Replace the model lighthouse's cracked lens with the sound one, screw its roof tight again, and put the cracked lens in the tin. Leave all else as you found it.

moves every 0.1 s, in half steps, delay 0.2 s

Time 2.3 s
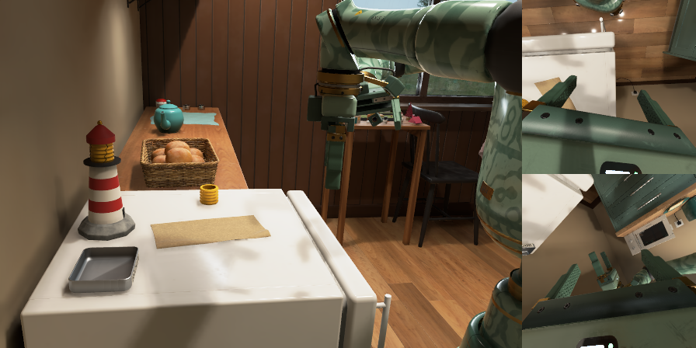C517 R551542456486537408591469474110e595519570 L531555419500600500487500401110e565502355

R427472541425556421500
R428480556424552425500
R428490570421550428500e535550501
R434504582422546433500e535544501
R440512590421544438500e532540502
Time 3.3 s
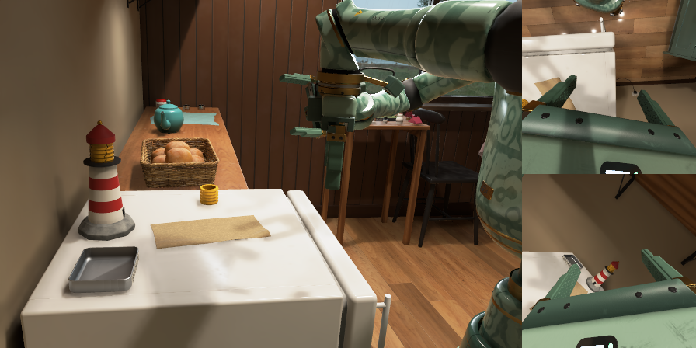C517 R517536485420486442479415549110e610541572 L531555419500600500487500401110e565502355

R490542588444534477500e525522500
R496542580449532481500e523518500
R502538573454528484500e523514500
R507532562462524488500e519512499
R507530551469522492500e516512500
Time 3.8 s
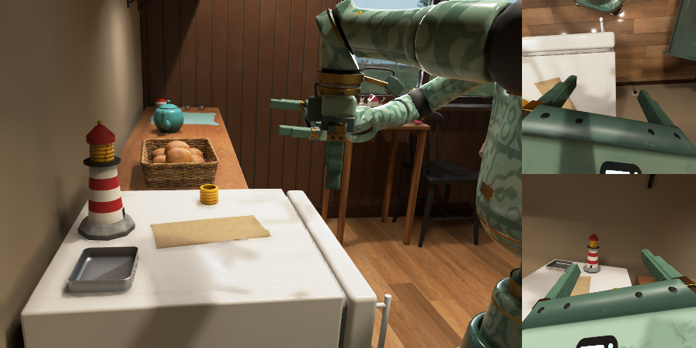C517 R511547511403489479484466593110e618547572 L531555419500600500487500401110e565502355

R507524539477518494500e511508499
R505516530483512496500e509506498
R504510517490508498500e506504500
R502504509
R501500502
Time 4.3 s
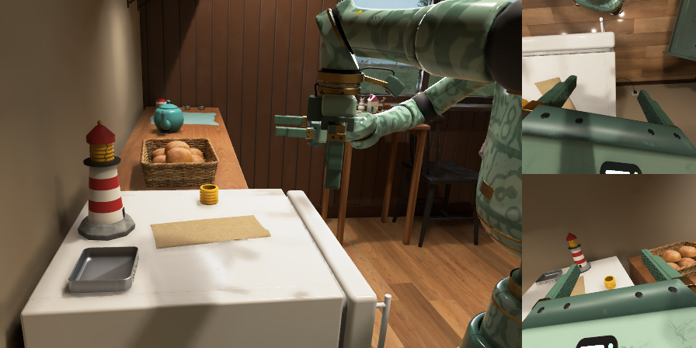C517 R512555525400496500501497600110e622549572 L531555419500600500487500401110e565502355

hold
hold
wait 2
B500500501
B501497507
B503493517
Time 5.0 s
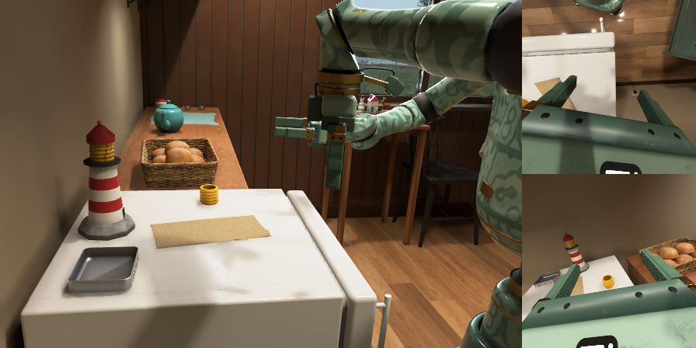C517 R512556527400497503503499600110e622550572 L531555419500600500487500401110e565502355

B505488529
B506484540
L500500500 B508480550
B510477558
B511474566
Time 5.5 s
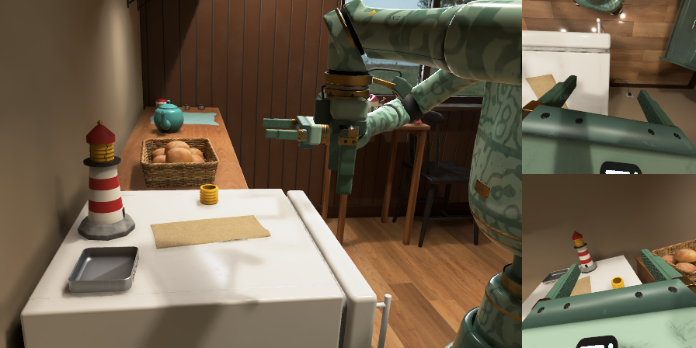C517 R504556518400497493493499600110e611550574 L534555413500600500497500400110e572502354

B512472572
B513470575
B513470576
B513469578
B513470577
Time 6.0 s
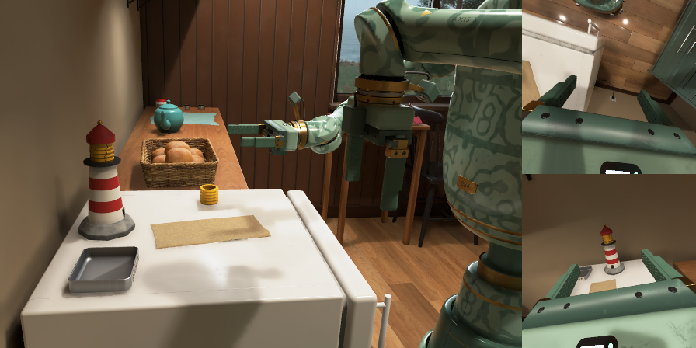C517 R488556495405497470470499595110e577550574 L542555400500600500520500402110e594502351

R500498500498500500500 B513472572
B512473567
B510476561
R502500500 B509479553
B507483543
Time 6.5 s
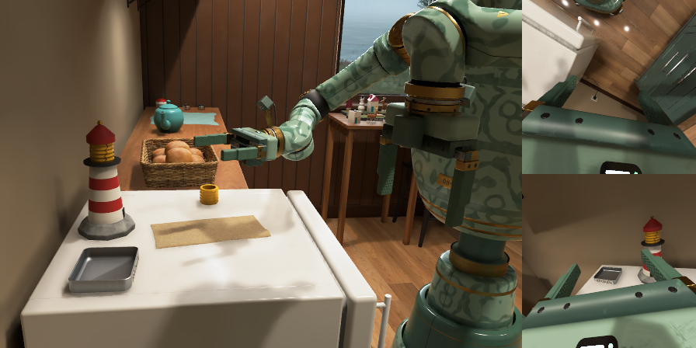C517 R477556462418497443443500582110e541550565 L556555387500600500549500413110e619502355

B505487533
B503491522
B502495510
hold
hold
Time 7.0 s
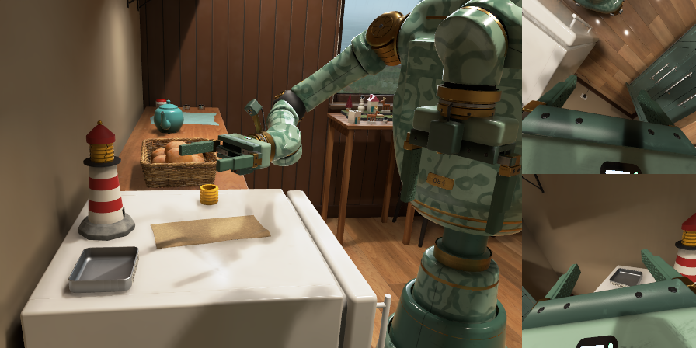C517 R475556446426497433433500574110e523550556 L563555382500600500560500420110e632502360

hold
hold
hold
R481510510505506495500 L482508499500528500500
R458522518509512490500 L463518499500558500500
R437536529512516485500 L448522501500582500500
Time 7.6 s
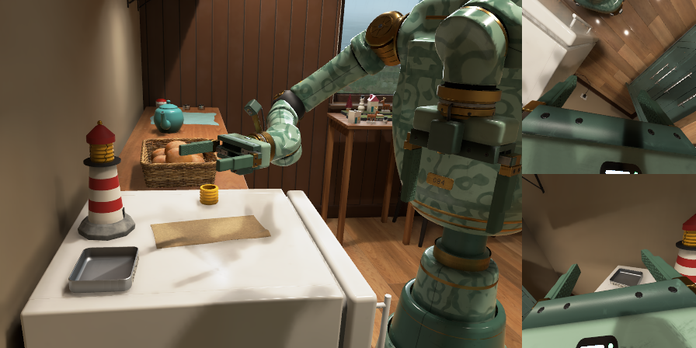C517 R475556447426497433433500574110e522550555 L563555383500600500560500420110e632502360

R426544539516520479500 L444520500500600500500
R425544551516524477500e484480498 L450512502500608502500
R429544560514524477497e483476502 L458504502500608502488
R433542568514522477500 L467494502500608502500
R438538573512520478500 L476486506500608502490
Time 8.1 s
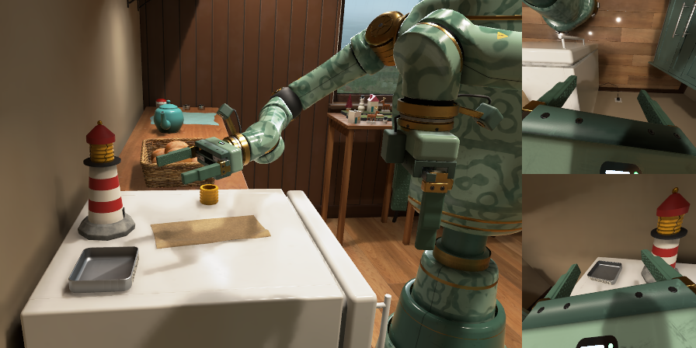C517 R458566455417516446445500584110e520547555 L551560382500600500485500401110e620510365

R448534575509518480500 L486476507500604502500
R457528572509518482500 L494472507500598500497e487510509
R472518553505512487500 L499476504500574500500e492508506
R483512533504508493500 L501482502500548500500e497504503
R494506517503504497497 L502490500500522502500
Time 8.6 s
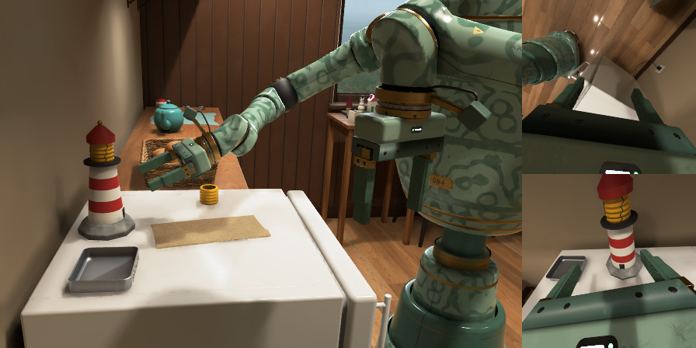C517 R443575472415536462460500591107e518542559 L545556383500600500414500449085e614514369

R499500506 L502496500500506502500
hold
hold
hold
R483496494499502498500
R464498487499504498491
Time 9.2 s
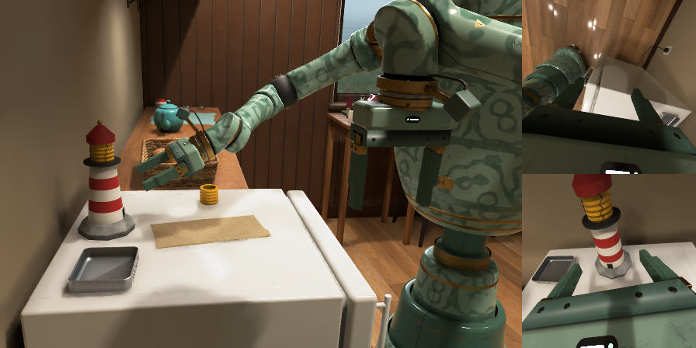C517 R440578478415541468464500593104e517540560 L545553384500600500402500478085e614515369

R445506480e483500452
R436518477500502498491e482500442
R434524477e482502432
R438528478500500500496e487504429
R453522484e493502440
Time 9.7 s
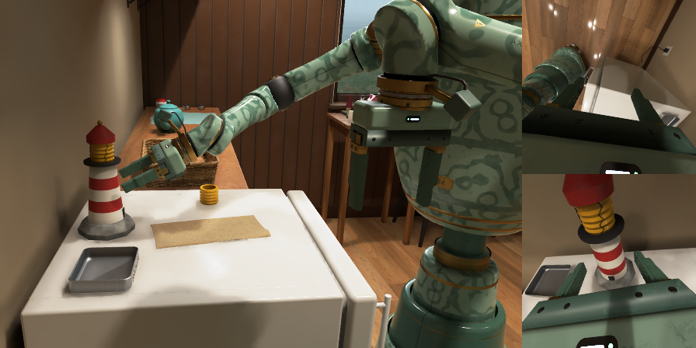C517 R429579474415542469466501594086e514540550 L545553383500600500402500478085e614515369

R469514490e494500457
R486506497e497500479
Re498500493
hold
R500500500500500500471
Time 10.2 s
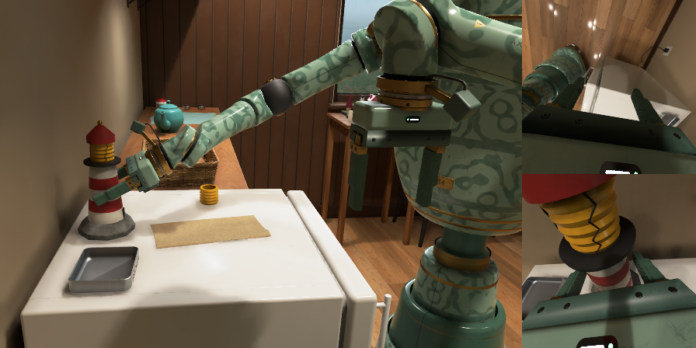C517 R417585469415542469466501594082e512541537 L545553384500600500402500478085e614515369

hold
hold
hold
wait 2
R504486501 L497496512
R511474499502498500500 L490490522
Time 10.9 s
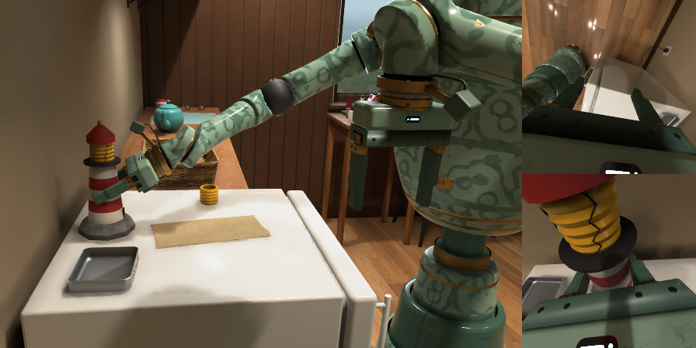C517 R417585469415542469466501594064e512541537 L545553384500600500402500478085e614515369

R532464490501488502500 L484482539
R559464478500478502500 L478476554
R588470471498472501500 L474472561498500500500
R602478466498466501500e509490562 L473474563
R607486461498464501500e507488551 L472474561500500500500
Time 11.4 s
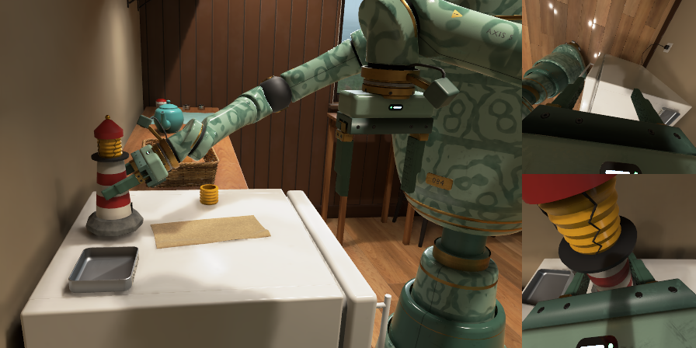C517 R422581468417543465461499592064e512539544 L541551390500600500403500478085e608512372

R612490458500464502500e508490541 L472472561
R612490457500464500500 L472474561
R610490458498464500500 L473474563
R608490457498466501500 L473472563
R613492455498468501500 L471472563
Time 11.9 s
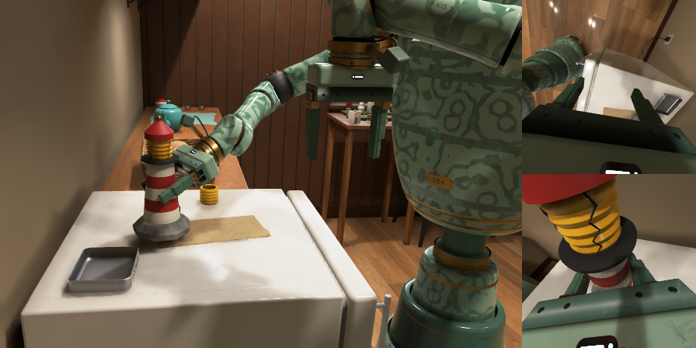C517 R453579458434543439432500573064e515537557 L532543408501600500403500478085e597505381

R609490454498470501500 L472476559
R611492452500468500500e497502495 L472476559
R609494454500470500500e497504489 L476480554
R609494452498472500500e498510483 L479484548
R607494453498472500500e500512477 L483490543
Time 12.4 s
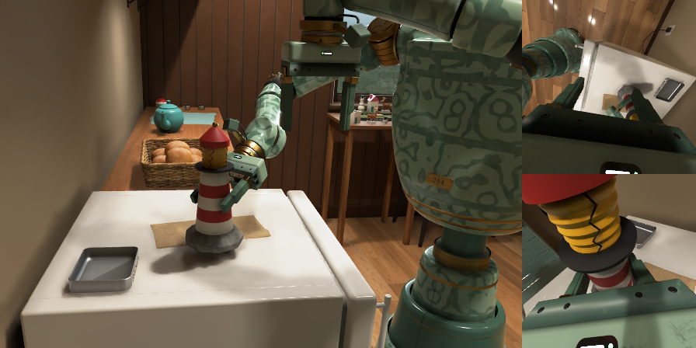C517 R482579447454543422414499551064e516539560 L523537424501600500403500478085e586498394

R602496456498474500500e498512475 L484494537
R586500464498478501500e500514475 L486498530
R567508474500482502500e503516480 L490504524
R541514486500490500500e505514487 L493508519
R520518495e506512491 L497508514
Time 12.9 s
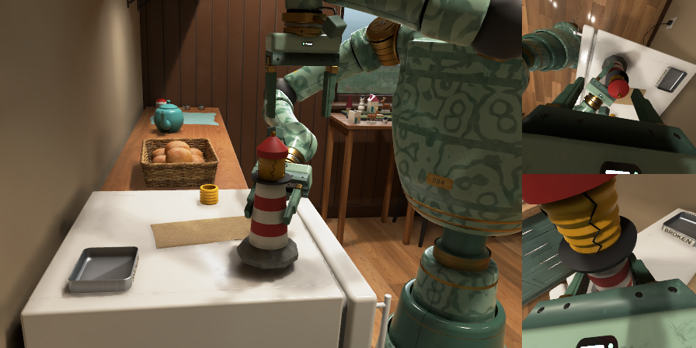C517 R509580435474542413404500529064e516542554 L518535435500600500403500478085e581496405

R508516500500498500500e507510498 L499506510
R504508501500498500500e504506499 L501506504500500500500
R501506502e502504499
Re500502500
hold
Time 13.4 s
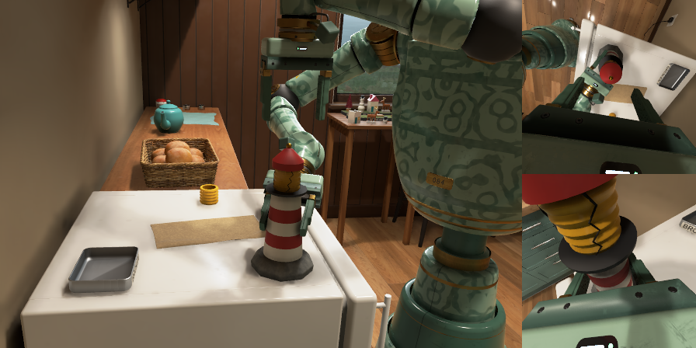C517 R515584433478542412403500524064e518545552 L516537438500600500402500478085e580497408

hold
hold
hold
L498516500500500500497
L498534500500500500492
L498550500
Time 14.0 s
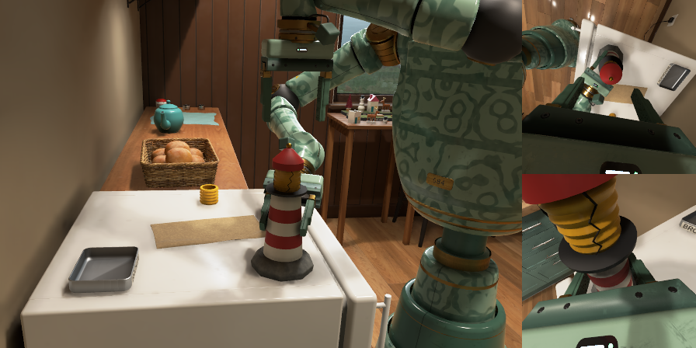C517 R515584433478542412403500524064e518545552 L516537438500600500402500478085e580497407

L498560500500500500495
L498564500
L498560501
L498546501
L498530500
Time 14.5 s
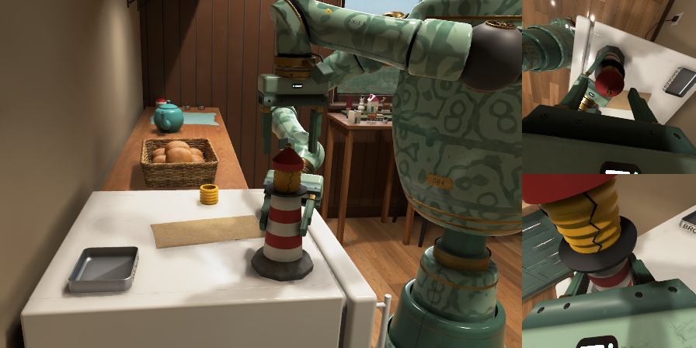C517 R515584433478542412403500524064e518546552 L515551438501600500402501478072e579507407

L500516500
L500504500501500502497
hold
L502498500500500500476
hold
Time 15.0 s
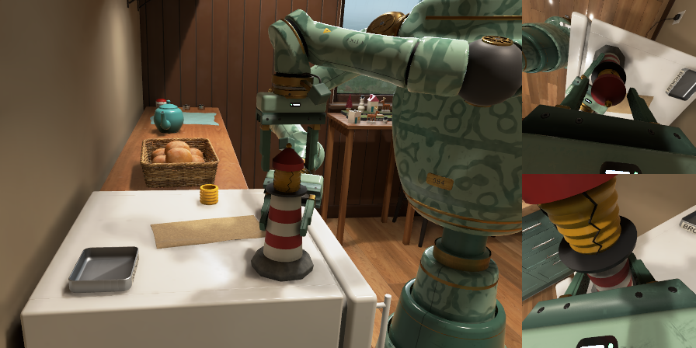C517 R515584433478542412403500524064e518546552 L515559438500600500402500478069e580512408

L500500500
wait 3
L500500500500454500500
L500500500500408498500e500488500
L500500500500388498500
L500500500500388498500
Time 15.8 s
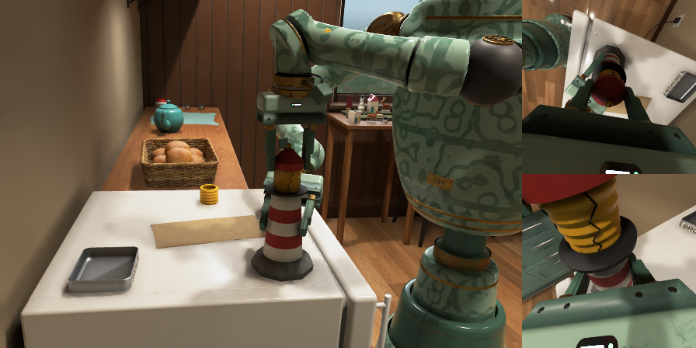C517 R515584433478542412403500524064e518546552 L515559438500600500406500466055e580511407

L500500500500390498500
L498500500500390498500
L498500500500388498500
L498500500500390498500
L498500500500388500500
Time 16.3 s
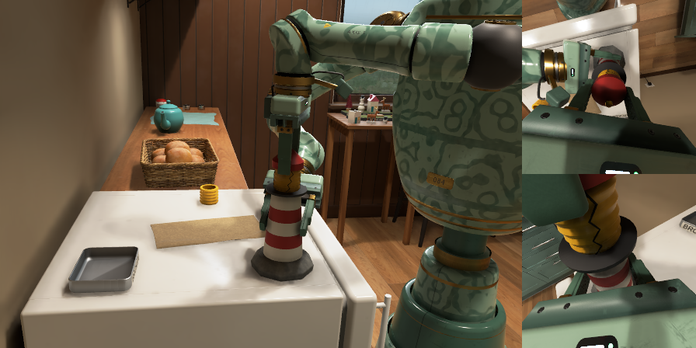C517 R515584433478542412403500524064e518545552 L515559438500600499483499401055e580505407

L498500500500388500500
L498500500500390500500
L499500498500388500500
L499500498500386500500
L499500498500390500500
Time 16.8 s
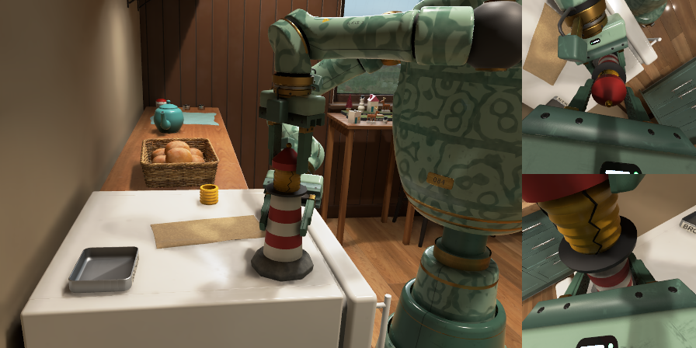C517 R515584433478542412403500524064e518545552 L515559438500600500576500435055e580499407

L499500498500390500500
L499500498500396500500e497470512
L499500498500436500500
L500500498500476500500
hold
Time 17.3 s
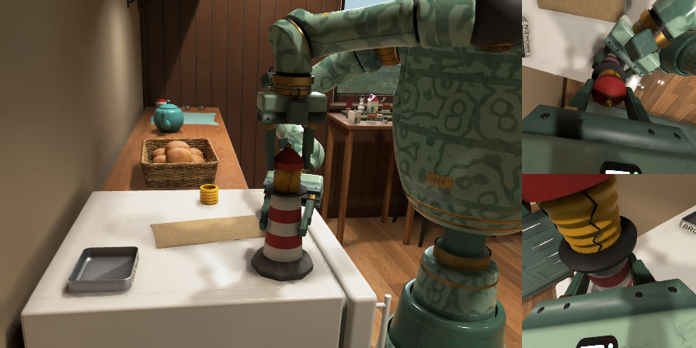C517 R515584433478542412403500524064e518545552 L515559438500600500595500532055e580492408

hold
L500500498500548500517
L500500498500594500500
L500500500500612500500
L500498500500612500500
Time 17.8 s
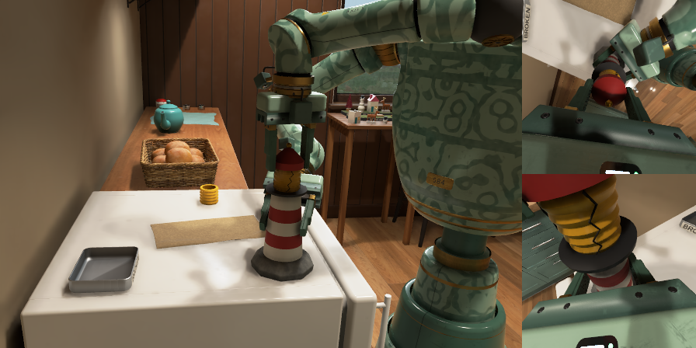C517 R515584433478542412403500524064e518545552 L515559438500600500595500530069e580492408

L500498500500612500500
L502500500500612500500
L502500500500612502500
L500500500500612502500
L500500500500610500500
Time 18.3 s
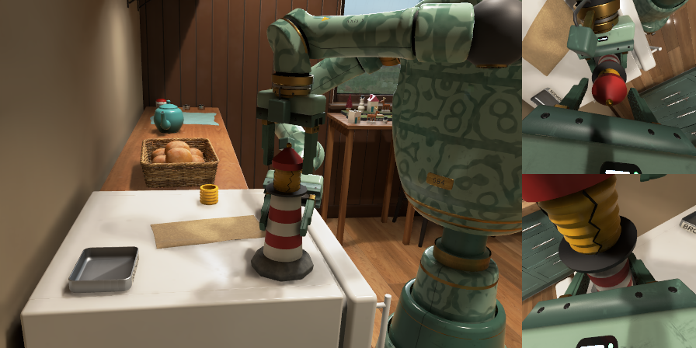C517 R515584433478542412403500524064e518545552 L515559438500600500574500432072e580500407

L502500500500612500500
L502500500500612500500
L500500500500612502500
L500500502500610502500
L502498500500610500500
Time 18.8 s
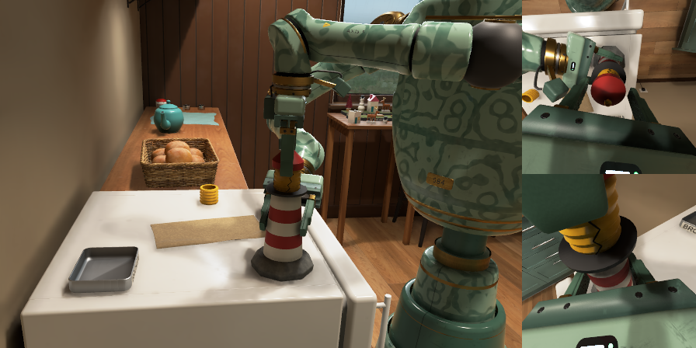C517 R515584433478542412403500524064e518545552 L515559438500600500478500403072e580506407

L502498500500612500500
L500500500500610502500
L500500500500610502500
L502500500500610500500
L500500500500612500500
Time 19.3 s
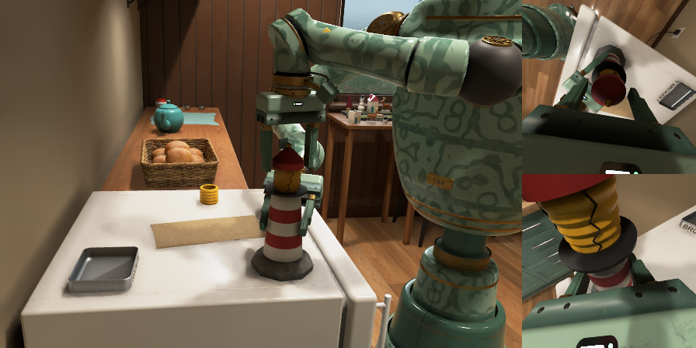C517 R515584433478542412403500524064e518545552 L515559438500600500404500470072e580512408

L500500500500610502500
L502500500500610502500
L502498500500612502500
L500500500500612500500
L500500500500612500500
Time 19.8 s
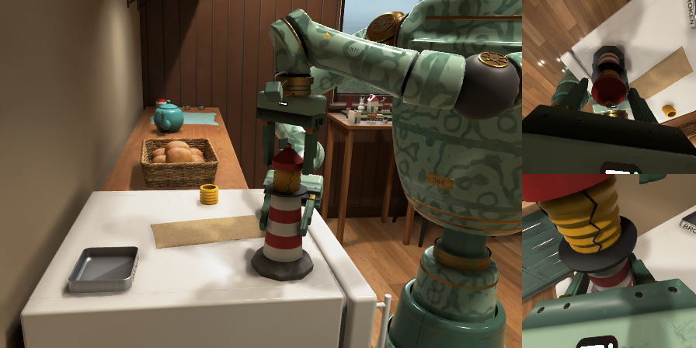C517 R515584433478542412403500524064e518545552 L515559438500600500420500560072e580517410

L502500500500610500500
L500498500500596502474e502502499
L500500500500518500500
L500500498500436500500
L500500498500394500500
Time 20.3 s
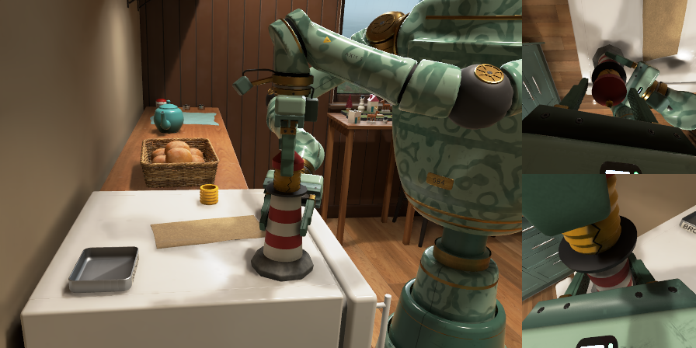C517 R515584433478542412403500524064e518545552 L515559438500600500510500599072e580521412

L500500498500386500500
L500500498500386500500
L500500500500388498500
L500500500500388498500
L500500500500390500500
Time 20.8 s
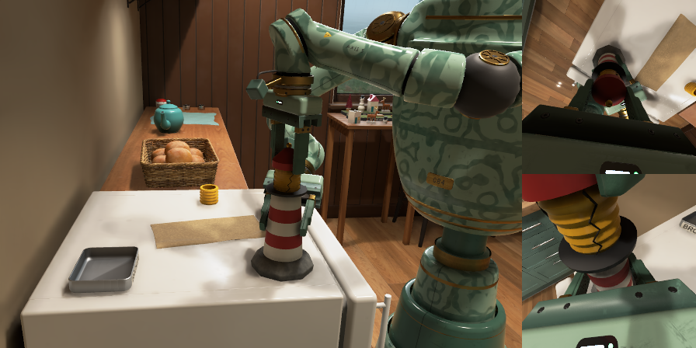C517 R515584433478542412403500524064e518545552 L515558438500600500439500579055e580516409

L500500500500390500500
L500500500500388498500
L500500500500388498500
L500500500500390498500
L500500500500390498500
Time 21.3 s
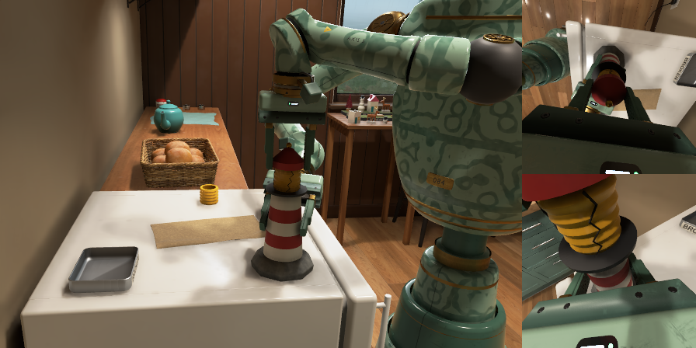C517 R515584433478542412403500524064e518545552 L515558438500600500401500486055e580510407

L500500500500390498500
L500500500500388498500
L500500500500388498500
L498500500500388498500
L498500500502390499500
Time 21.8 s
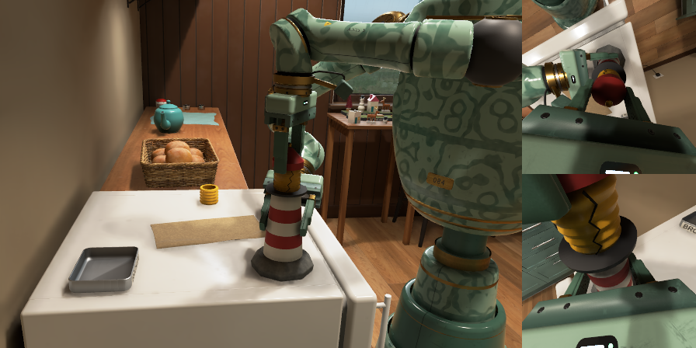C517 R515584433478542412403500524064e518545552 L515558438499600499463499407055e580504406

L498500500502388500500e502468500
L498500500502388500500
L498500500502388500500
L498500500500388500500
L498500500500390500500
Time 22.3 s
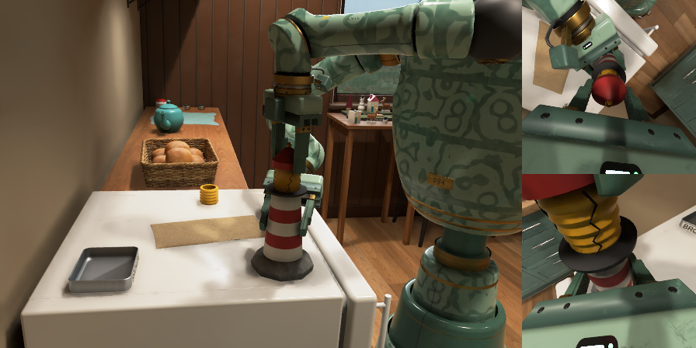C517 R515584433478542412403500524064e518545552 L515558438500600499553499415055e580497407

L498500500500390500500
L499500498500390500500
L500500498500396500500
L500500498500436500500
hold
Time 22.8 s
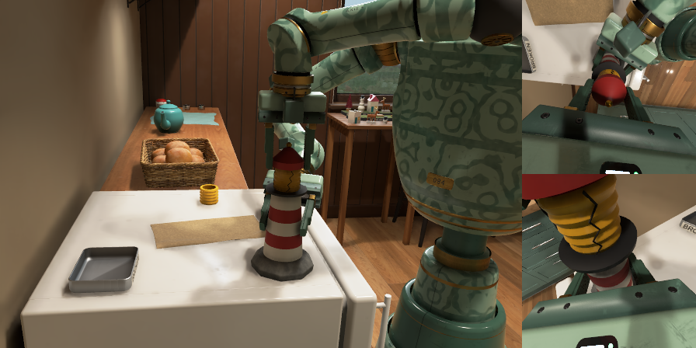C517 R515584433478542412403500524064e518545552 L515558438500600500599500515055e580490409

hold
L500500498500500500500
hold
L500500498500508500517
L500500498500548500500
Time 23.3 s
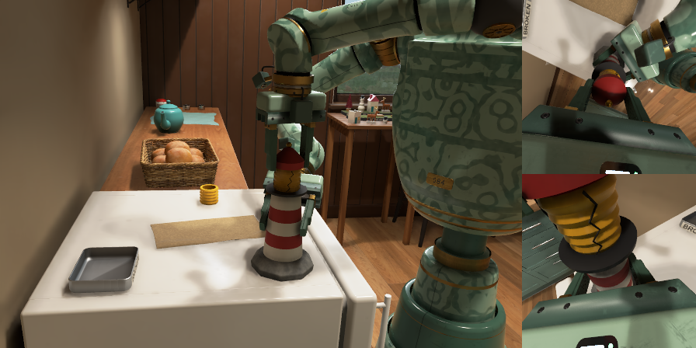C517 R515584433478542412403500524064e518545552 L515558438500600500591500542055e580488410

L500500500500590500500e500518494
L500500500500610500500
L500498500500612500500
L502500500500610500500
L502500500500610500500
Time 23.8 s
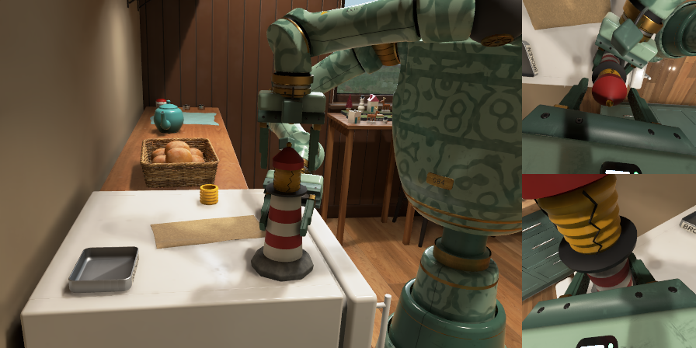C517 R515584433478542412403500524064e518545552 L515558438500600500600500499072e580492409

L500500500500610500500
L500500500500610502500
L502500500501610502500
L502498500500612500500
L500498500500610500500
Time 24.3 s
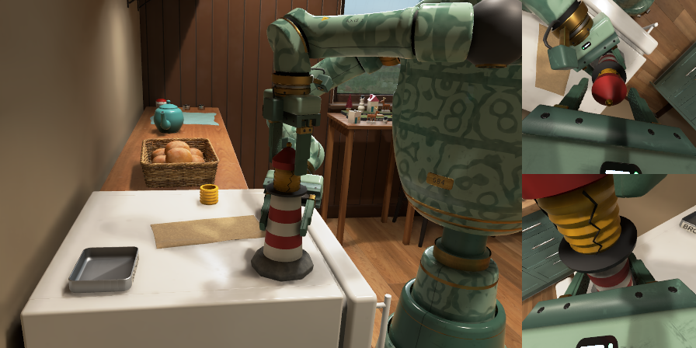C517 R515584433478542412403500524064e518545552 L515558438500600500540500408072e580499407

L500500502500612500500e499516504
L502500500500610500500
L502500500500612502500
L500500500500610502500
L500500500500610500500
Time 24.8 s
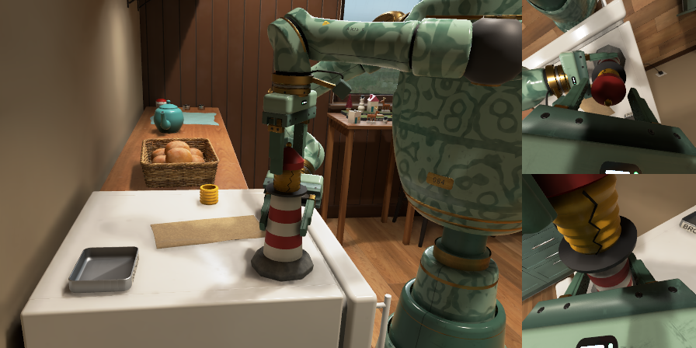C517 R515584433478542412403500524064e518545552 L515558438500600500440500420072e580505407

L502500500500610500500
L500500500500612502500
L500500500500612502500
L500500500500612500500
L502498500500612500500
